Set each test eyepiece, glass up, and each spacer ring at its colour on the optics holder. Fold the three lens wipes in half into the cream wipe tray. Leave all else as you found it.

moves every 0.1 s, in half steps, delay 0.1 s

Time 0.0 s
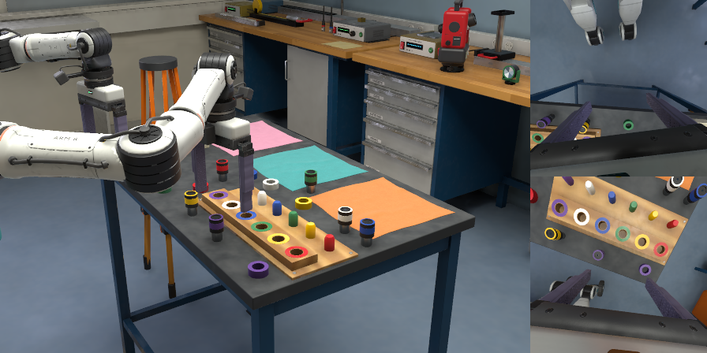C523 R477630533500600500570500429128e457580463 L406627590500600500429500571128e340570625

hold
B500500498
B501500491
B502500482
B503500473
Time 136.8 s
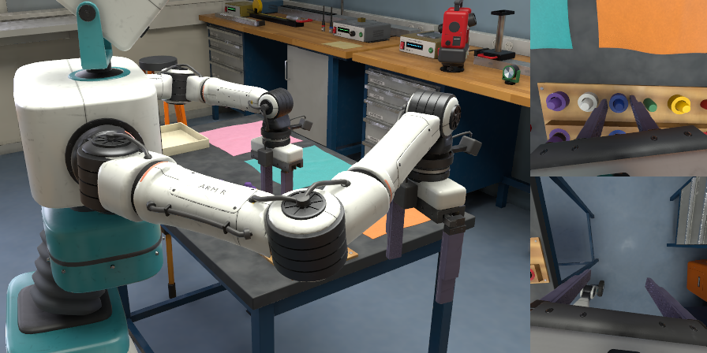C523 R559630458500600500535500406128e512580402 L505660580500600500567500426052e444592624

L500478500
L500462500
L500448500
L500436500
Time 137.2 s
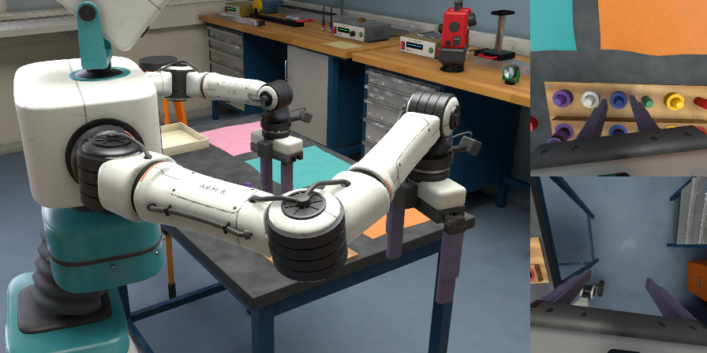C523 R559630458500600500535500406128e512580402 L505652579500600500567499426052e445589624

L497430503
L484438516
L467452529500500500503
L454472540
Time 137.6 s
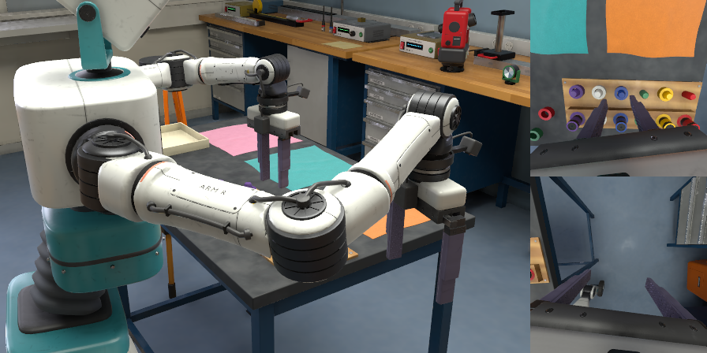C523 R559630458500600500535500406128e512580402 L502639583501600500567499426052e441584627

L444492547501500502505
L442500548
L442500548501500502503
L442500548
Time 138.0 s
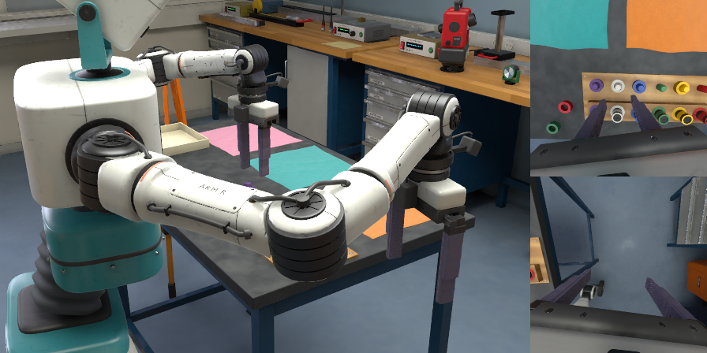C523 R559630458500600500535500406128e512580402 L491637592501600500567500426060e430583632

L443502550
L443500550
L443500550500500500504
L442500548
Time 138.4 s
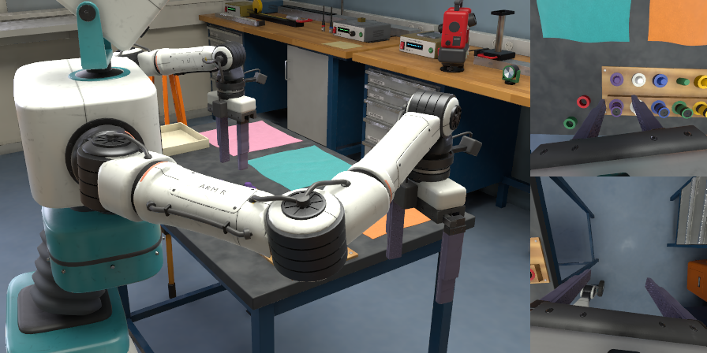C523 R559630458500600500535500406128e512580402 L476637604501600500567499426064e409582636

L442500548
L444500549
L444502549
L444510547
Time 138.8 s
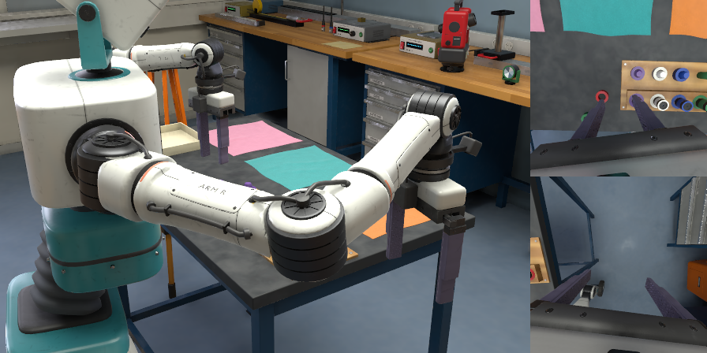C523 R559630458500600500535500406128e512580402 L463638615501600500567499426064e391580635

L450522541
L467536527
L483546514
L496540506
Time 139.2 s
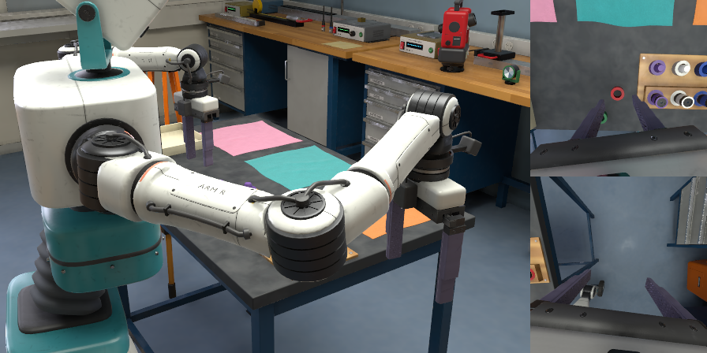C523 R559630458500600500535500406128e512580402 L455645621500600500567500426064e381578633

L501528502
L500514500
L500504500
hold
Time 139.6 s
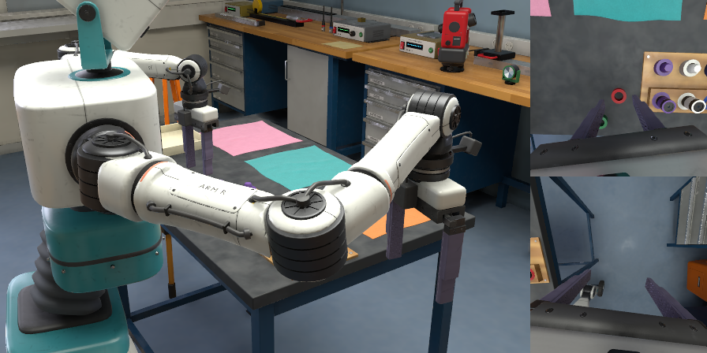C523 R559630458500600500535500406128e512580402 L455649621500600500567500426064e381579633

hold
L500508500
L500516500
L500528500
L500538500
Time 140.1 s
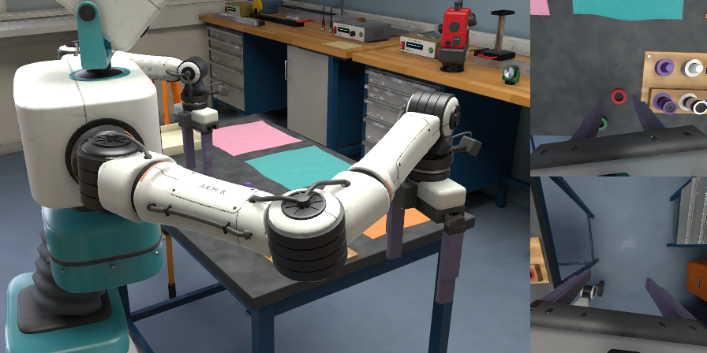C523 R559630458500600500535500406128e512580402 L455651621500600500567500426064e381579633

L500540500
L500538500
L500530500
L500520500
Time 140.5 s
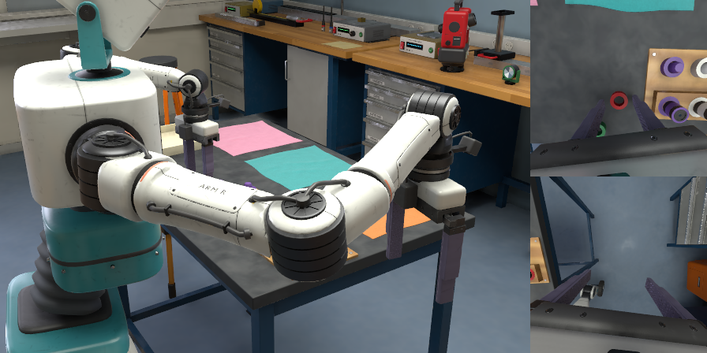C523 R559630458500600500535500406128e512580402 L455660621500600500567500426064e382580633

L500510500
hold
hold
hold
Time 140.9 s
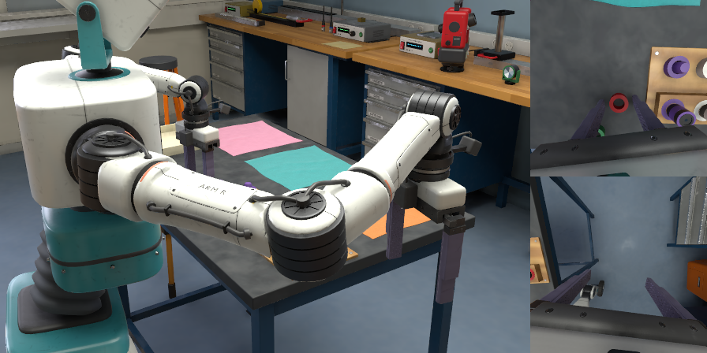C523 R559630458500600500535500406128e512580402 L455662621500600500567500426064e382580633

L500500500500500500494
hold
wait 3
L500500500500500500494
hold
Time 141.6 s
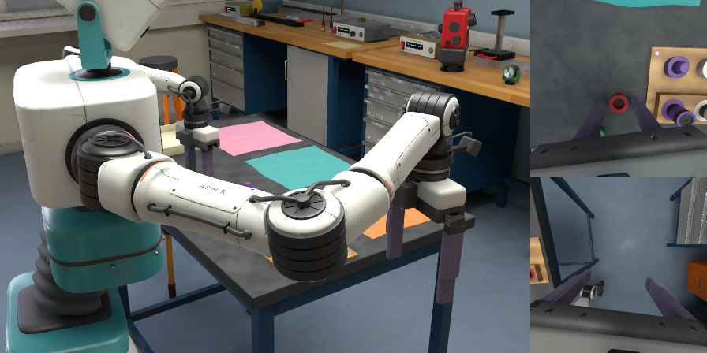C523 R559630458500600500535500406128e512580402 L455662621500600500567500426052e382580633

L500500500500500500494
hold
L500500500500500500494
hold
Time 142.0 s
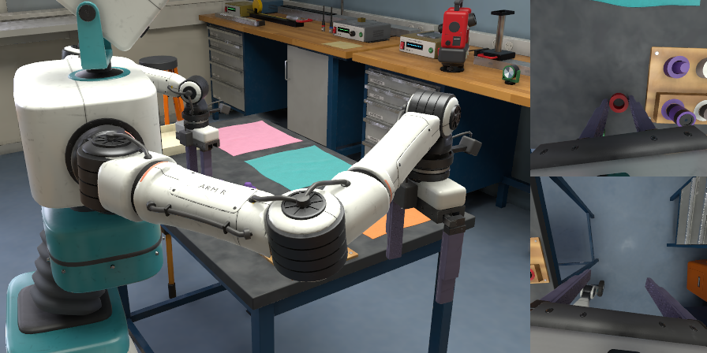C523 R559630458500600500535500406128e512580402 L455662621500600500567500426041e382580633

L500500500500500500494
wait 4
L500488500
L500476500
L500460500
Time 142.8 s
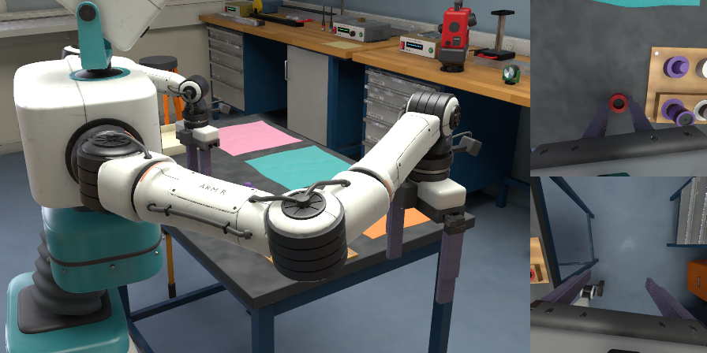C523 R559630458500600500535500406128e512580402 L455660621500600500567500426041e382580633

L500444500
L500430500
L501424497
L514428485
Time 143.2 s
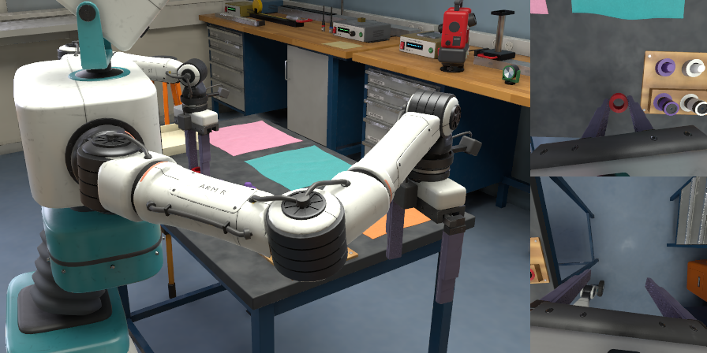C523 R559630458500600500535500406128e512580402 L455647621501600500567500426041e381578632

L528440470
L542466453
L551488444e576506515
L554498439e583506509
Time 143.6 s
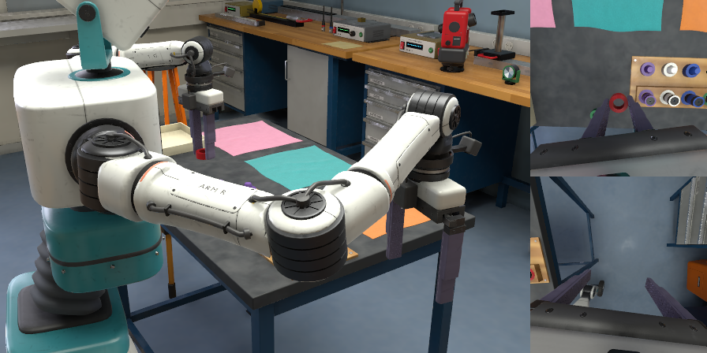C523 R559630458500600500535500406128e512580402 L462636613500600500567500426041e394580635

L554500439e583504505
L554502439
L556500438
L556500438
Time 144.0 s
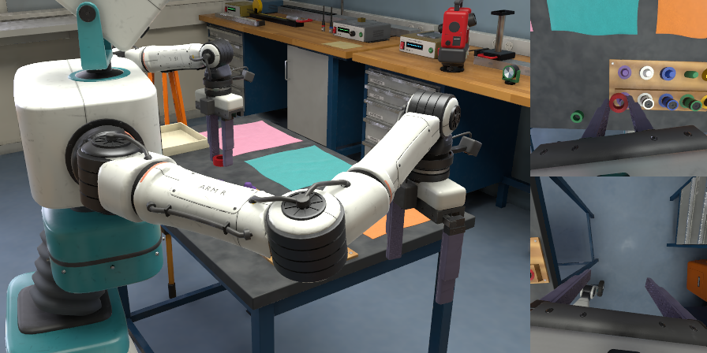C523 R559630458500600500535500406128e512580402 L475636600500600500567500426041e413581636

L554500439
L554500439
L554500439
L556500438
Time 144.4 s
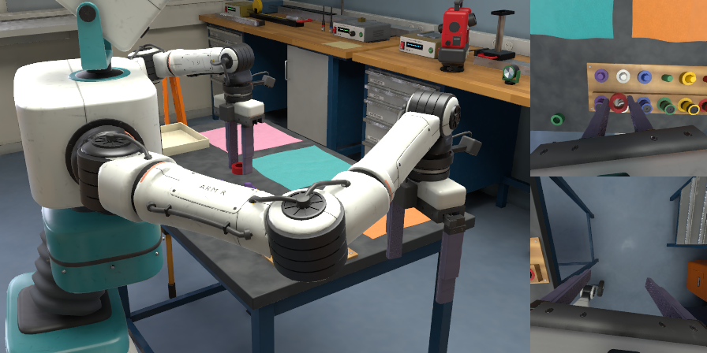C523 R559630458500600500535500406128e512580402 L487636586500600500567500426041e431583631

L556500438
L554500439
L554500439
L554498439
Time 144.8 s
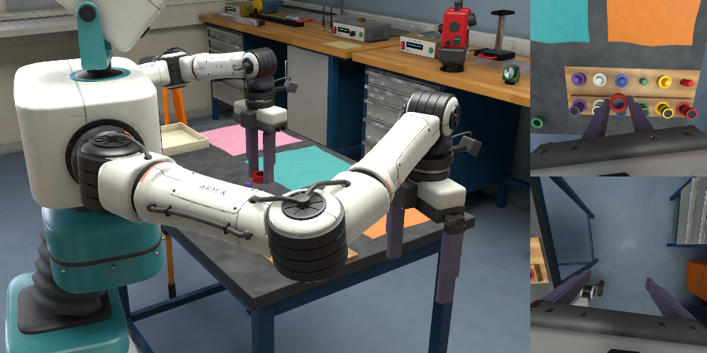C523 R559630458500600500535500406128e512580402 L499636573500600500567500426041e448583622

L554498439
L556500438
L556500438
L554500439
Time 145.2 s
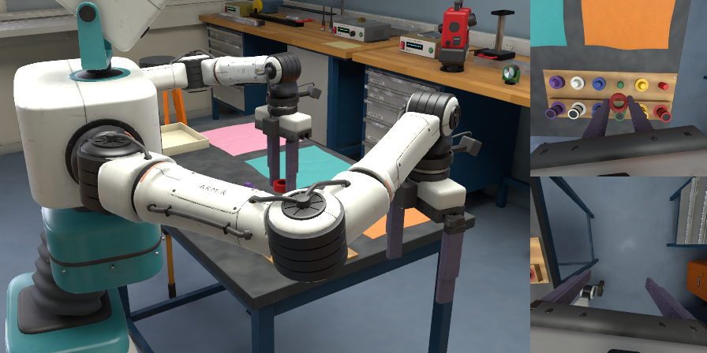C523 R559630458500600500535500406128e512580402 L512636559500600500567500426041e462583610

L554500441
L554500441
L554502439
L553512441
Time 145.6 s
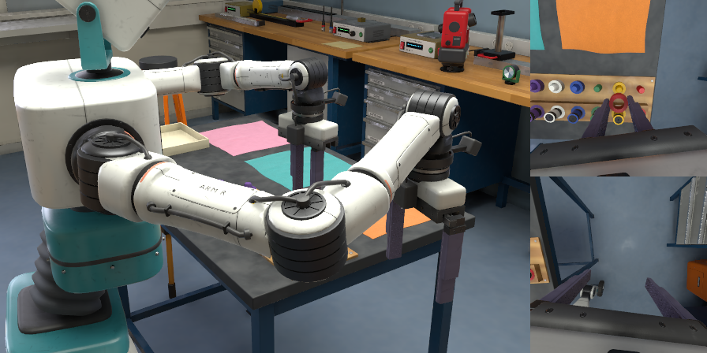C523 R559630458500600500535500406128e512580402 L524636546500600500567500426041e472581596

L546524447
L531540465
L514550485
L505546496
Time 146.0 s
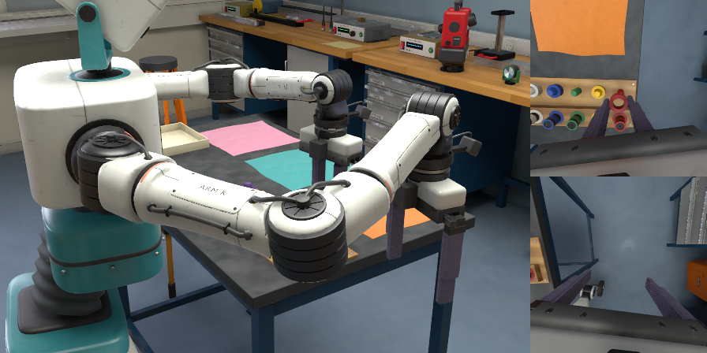C523 R559630458500600500535500406128e512580402 L532643536500600500567500426041e477584586

L502530499
L498516501
hold
hold
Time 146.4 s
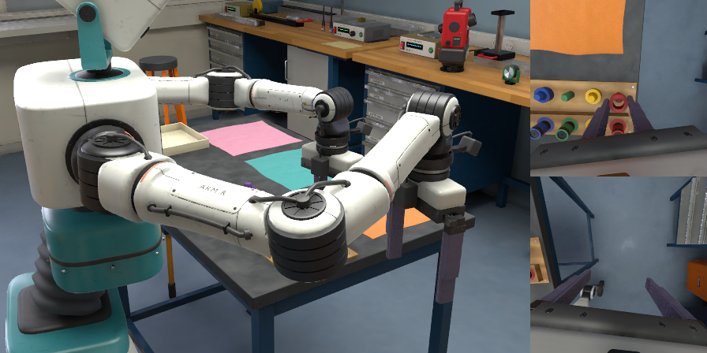C523 R559630458500600500535500406128e512580402 L533649536500600500567500426041e476586586

hold
L500502500
L502506499
L502510499
L500510500
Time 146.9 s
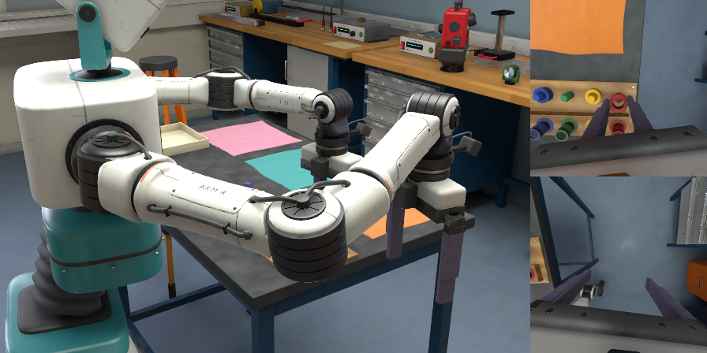C523 R559630458500600500535500406128e512580402 L533650536500600500567500426041e477587586

L498510501
L500510500
L500510500
L500508500
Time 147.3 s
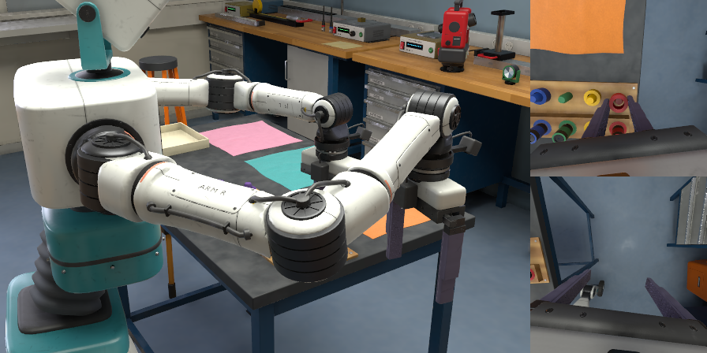C523 R559630458500600500535500406128e512580402 L533652536500600500567500426041e476588586

L500508500
L500510500
L500510500
L500510500
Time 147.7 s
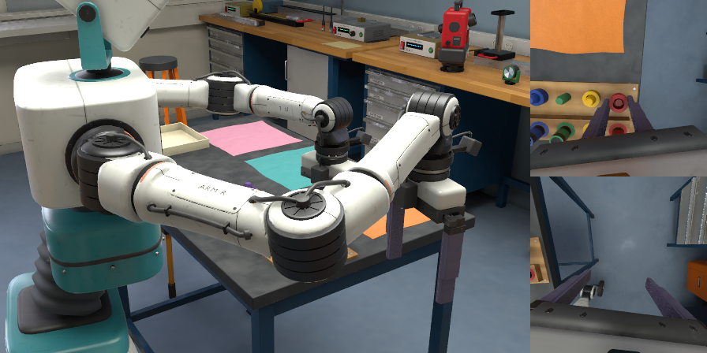C523 R559630458500600500535500406128e512580402 L533654536500600500567500426041e476589586

L500510500
L500510500
L500510500
L500510500
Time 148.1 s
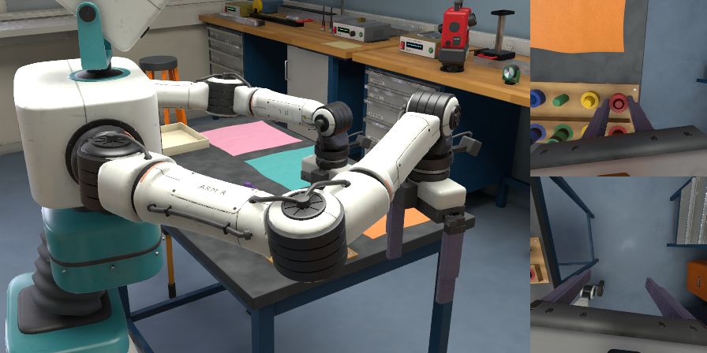C523 R559630458500600500535500406128e512580402 L533656536500600500567500426041e476590586

L500510500
L500508500
L500508500
L500510500
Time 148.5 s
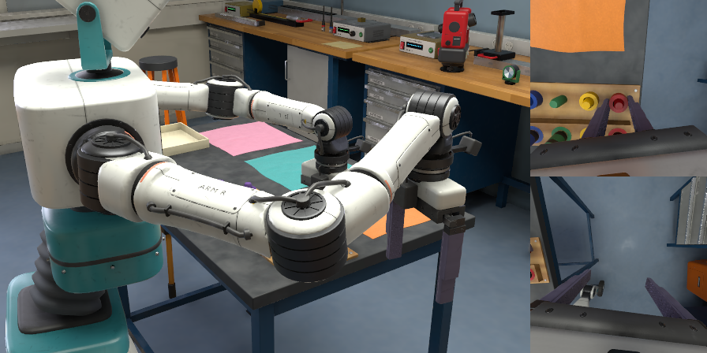C523 R559630458500600500535500406128e512580402 L533658536500600500567500426041e476591586

L500510500
L500510500
L500508500
L500500500
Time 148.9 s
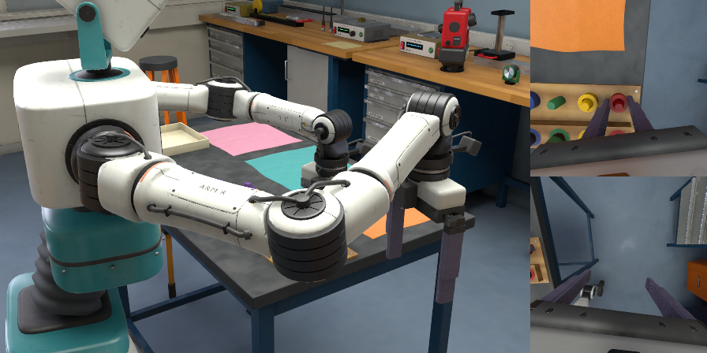C523 R559630458500600500535500406128e512580402 L533660536500600500567500426041e476592586

hold
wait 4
L500500500500500500511
hold
hold
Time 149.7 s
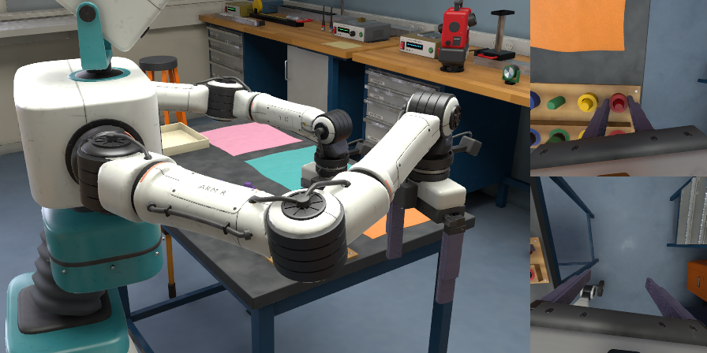C523 R559630458500600500535500406128e512580402 L533660536500600500567500426041e476592586

hold
hold
hold
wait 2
L500490500
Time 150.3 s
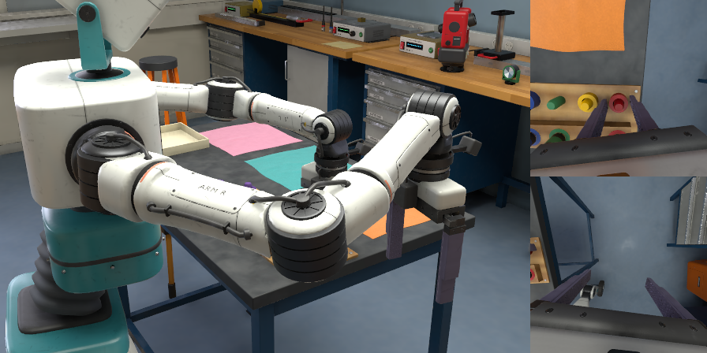C523 R559630458500600500535500406128e512580402 L533660536500600500567500426052e476592586

L500478500
L500462500
L500450500
L500438500
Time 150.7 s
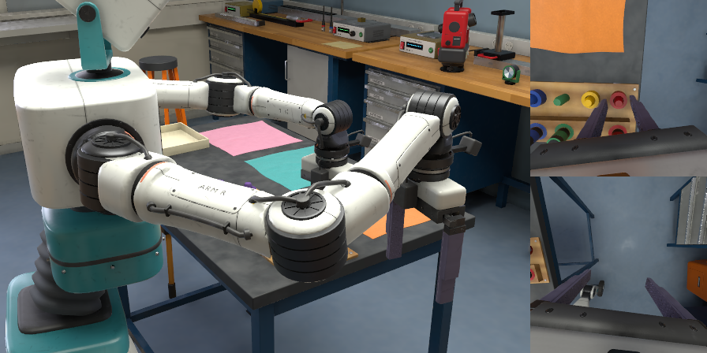C523 R559630458500600500535500406128e512580402 L533652536501600500567500426052e476588586

L498430501
L489434512
L477444526
L465466543
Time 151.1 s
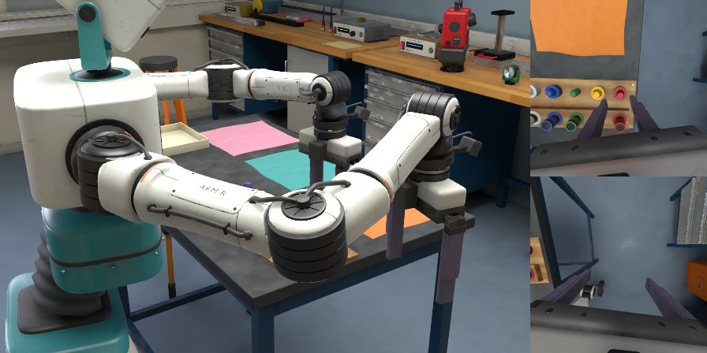C523 R559630458500600500535500406128e512580402 L530638539501600500567500426052e475581590

L456486552
L453498557501498502500
L451500558
L451500556
